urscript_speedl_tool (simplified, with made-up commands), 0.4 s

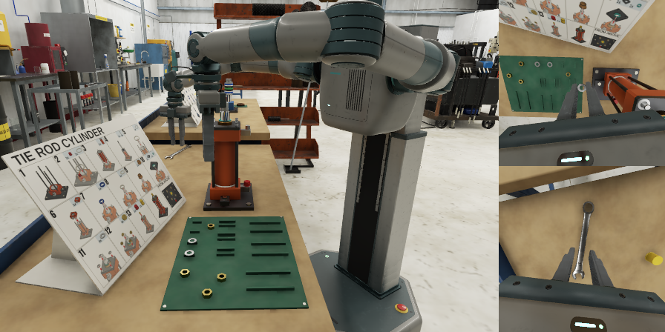R -318 386 1418, 0 100 0, 96 0 -30, 34. L -103 250 803, -1 100 -1, -21 0 98, 19. Base. Camera 430, 0 33 94, 100 -1 0

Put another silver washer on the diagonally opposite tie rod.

right: speedl(in_tool([0.000, 0.000, 0.000, 0.00, 0.00, 0.00]), a=5)
right: rq_move(187)
left: speedl(in_tool([-0.085, 0.137, -0.224, 0.00, 0.00, 0.00]), a=5)
left: rq_move(255)
set_base([0.000, 0.000, 0.000])
